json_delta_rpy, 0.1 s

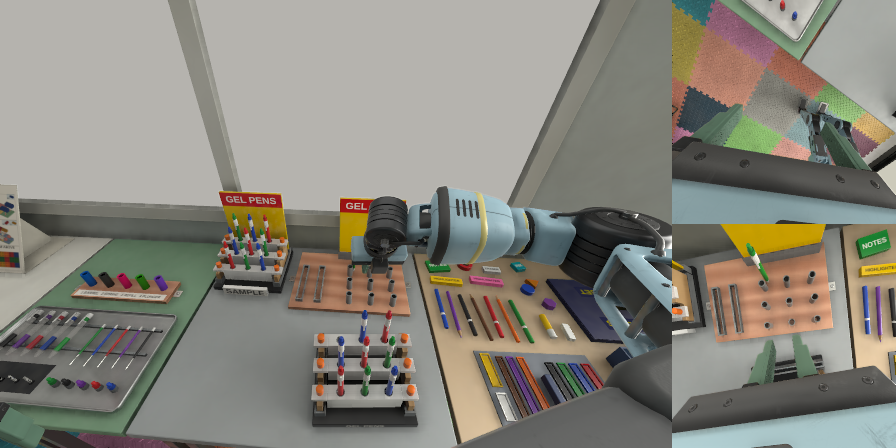R 522 -230 192, 37 -10 -93, -27 -96 0, 25. L 327 382 237, 1 1 -100, 0 -100 -1, 110. Base. Head -16 36. Camera 120 -24 648, 78 -22 -59, -27 -96 0

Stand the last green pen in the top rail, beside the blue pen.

{"right": {"position": {"x": 24.1, "y": -3.4, "z": -2.7}, "rotation": {"roll": -0.3, "pitch": -1.1, "yaw": 0.1}}}
